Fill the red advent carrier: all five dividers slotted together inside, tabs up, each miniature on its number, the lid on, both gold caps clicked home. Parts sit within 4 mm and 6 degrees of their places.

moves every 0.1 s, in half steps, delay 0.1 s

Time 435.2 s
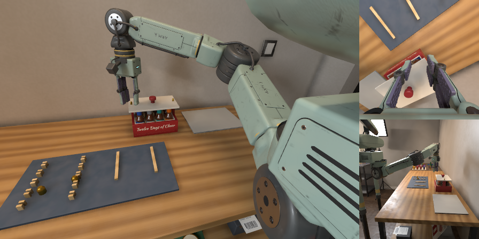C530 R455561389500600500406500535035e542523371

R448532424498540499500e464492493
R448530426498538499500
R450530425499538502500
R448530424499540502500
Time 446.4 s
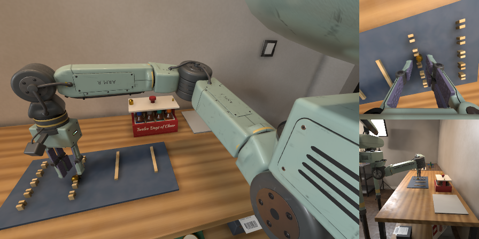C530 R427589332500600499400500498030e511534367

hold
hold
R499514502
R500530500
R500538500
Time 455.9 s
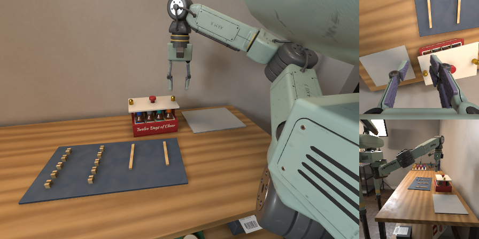C530 R500550406500600499400500499044e576521366

R468530575502500501460
R478534553
R486534534
R492536519
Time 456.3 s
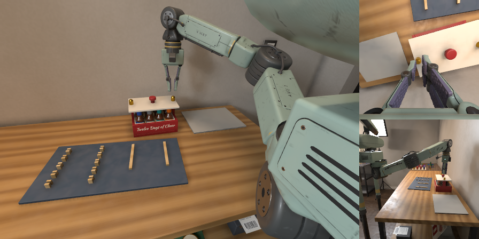C530 R494557420500600498400500499008e564524370

R494536508
R498524503
hold
hold
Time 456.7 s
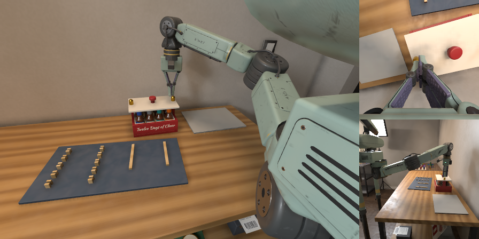C530 R493563422500600499400500499000e563528372

R500500500
R500502500
R500506500
R500508500
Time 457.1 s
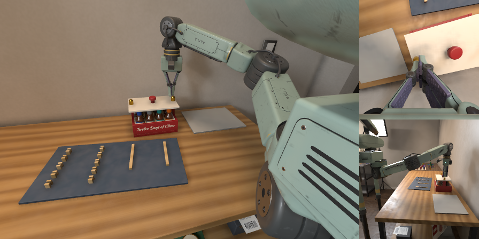C530 R493563421500600499400500499000e564528372

R500510500
R500510500
hold
R500508500
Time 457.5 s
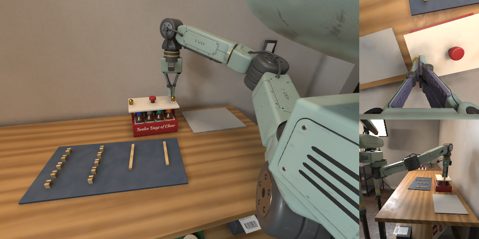C530 R493564421500600500400500499000e564528372

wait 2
R500514500
R500520500
R500526500
R500530500
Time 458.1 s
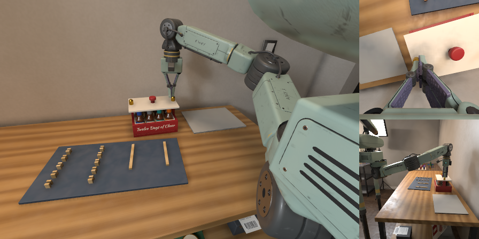C530 R493564421500600500400500499000e564529372

R499532502
hold
hold
R500506500
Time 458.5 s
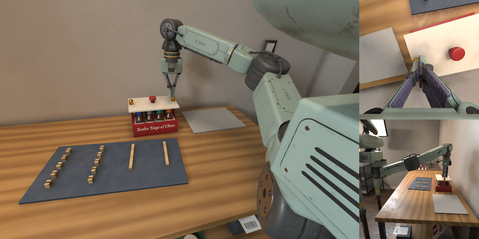C530 R493565421500600501400500499000e564529372

R498482499
R493464486
R486456467500498500500
R474476439500494500500
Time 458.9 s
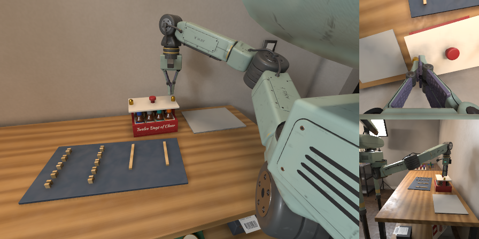C530 R492560419500600499400500499000e563527371

R461498418500492500500
R456506405500492500500
R455506399500492500500
R453514398500492500500
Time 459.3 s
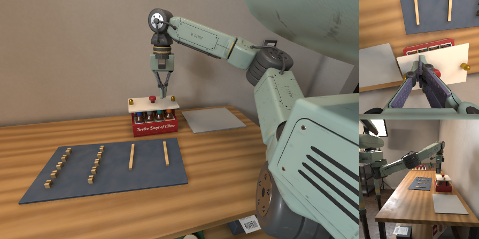C530 R484559402500600500400500493000e565525370

R454522401497494501500
R454534401497494501500
R456542408497494501500
R459554411499494502500e477508506
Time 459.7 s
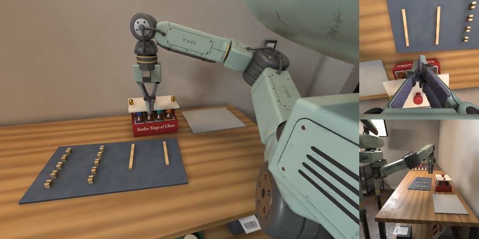C530 R475564381500600500401500488000e562525371

R461564415
R463568419500496500500
R463568422498494499500
R469558435
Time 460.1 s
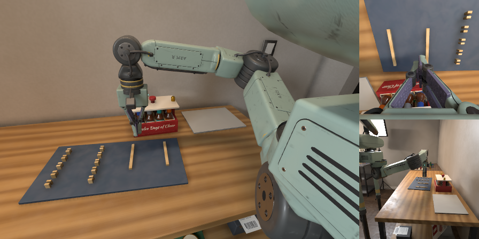C530 R466578363500600501401500485000e556527372

R476544450499498502500
R486526471
hold
hold
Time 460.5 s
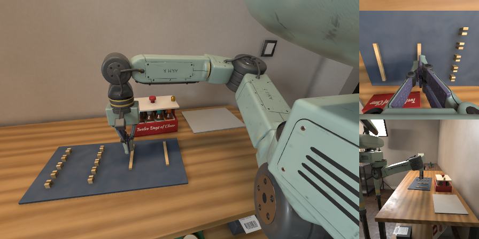C530 R462586354500600500401500483000e550530374

hold
R500500500500500500526
hold
hold
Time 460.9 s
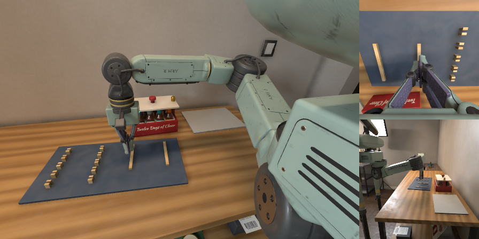C530 R462586354500600500401500483001e550530374

hold
hold
hold
hold
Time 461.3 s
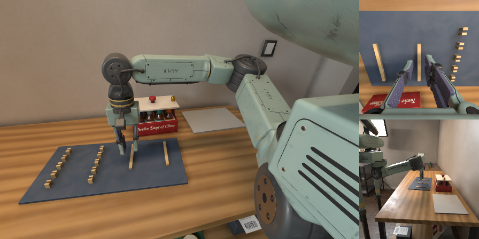C530 R462586354500600500401500483026e550530374

hold
R500508500
R500524500
R500536500
R499540502
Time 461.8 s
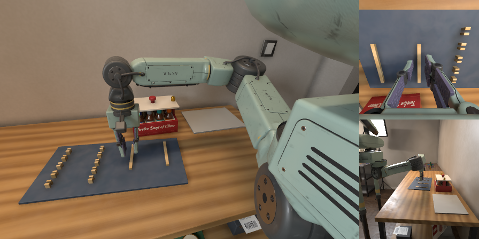C530 R462589354500600500401500483026e550531374

R499538502
R500536500
R500528500
hold
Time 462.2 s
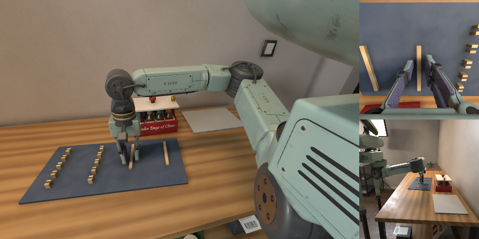C530 R462597354500600500401500483026e550535375

hold
hold
R500500500
R500500500500500500474
hold
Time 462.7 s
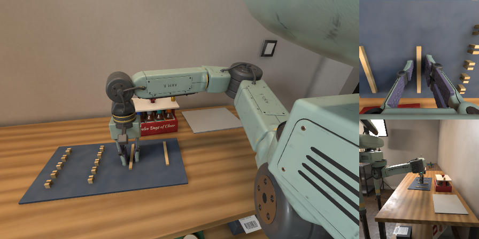C530 R462598354500600500401500483026e550536375

hold
hold
hold
hold
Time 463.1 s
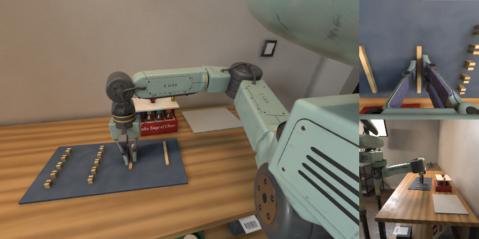C530 R462598354500600500401500483010e550536375

hold
hold
R495500494500498500500
R485500483500496500500
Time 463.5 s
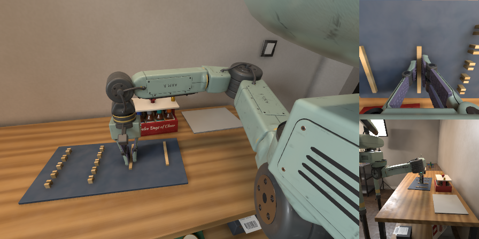C530 R462598354500600500401500483010e550536375

R477500473500492500500
R475500469499490502500
R477498470499490502500
R477498470497490501500
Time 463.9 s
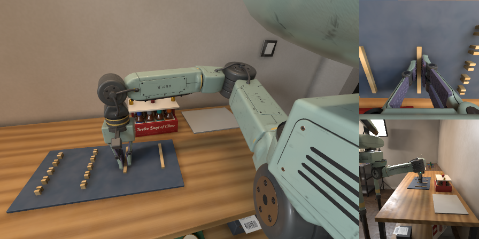C530 R458598349500600500402500479010e545536375

R482498476498492499500
R492498487
hold
hold
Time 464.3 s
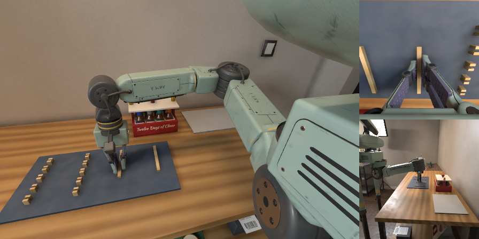C530 R455598346501600500403500476010e540536375

hold
hold
R500496500
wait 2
R500496500499498502540
R500496500499498502540
R501498498500500500540
R500502500500500500540
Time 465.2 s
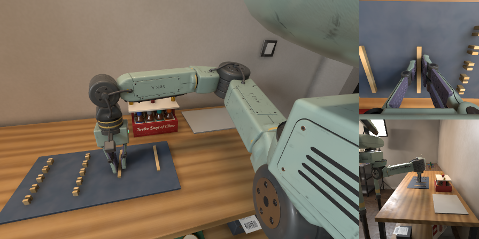C530 R455597346500600499403500475017e541536375

R500502500500500500540
R500500500
hold
hold
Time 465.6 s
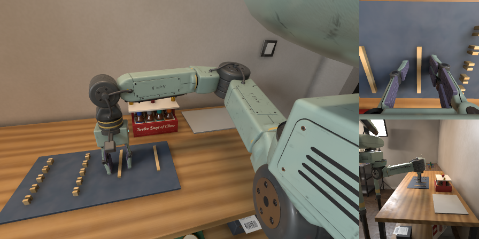C530 R455597346500600499403500475051e541536375

hold
hold
R500480500
R500442500
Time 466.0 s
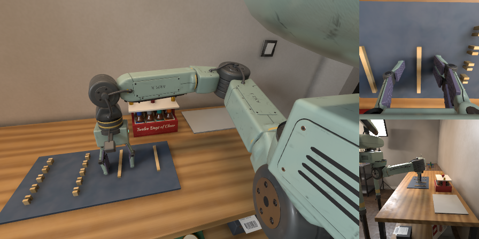C530 R455597345500600499403500475064e541536375

R504408498
R508392491
R515388481
R521392476
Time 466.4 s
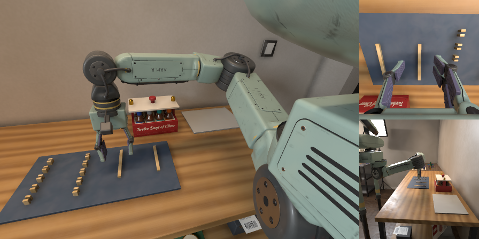C530 R456580345500600499403499475064e542528373

R527394470
R529394469
R525402471
R521420476
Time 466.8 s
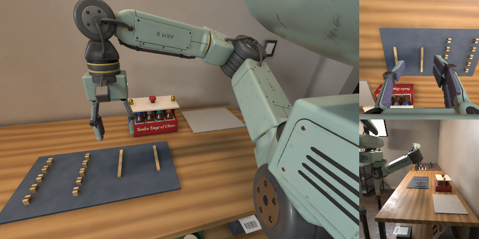C530 R461557339499600500403499475064e544517369

R514448483
R506476492
R501494498
hold
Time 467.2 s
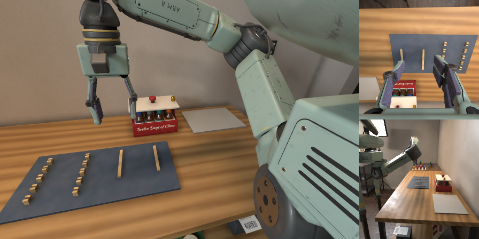C530 R464545335500600499403499475064e545512366

hold
hold
R500502500
R500504500
hold
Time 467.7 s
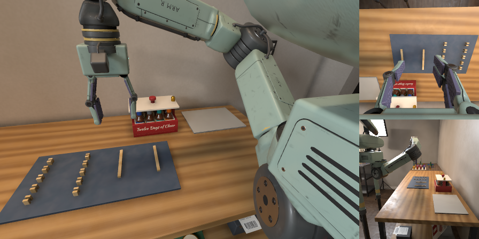C530 R464545335500600499403500475064e545512366

hold
hold
hold
hold
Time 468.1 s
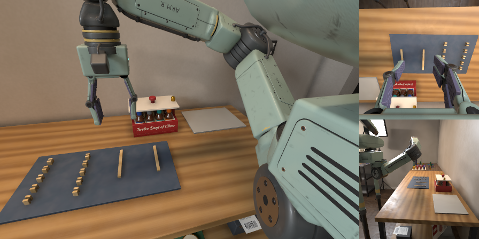C530 R464546335500600499403500475064e545512366

hold
hold
hold
hold
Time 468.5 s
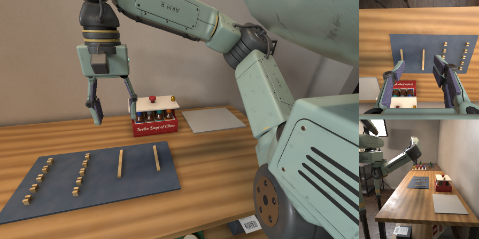C530 R464546335500600499403500475064e545512366

done
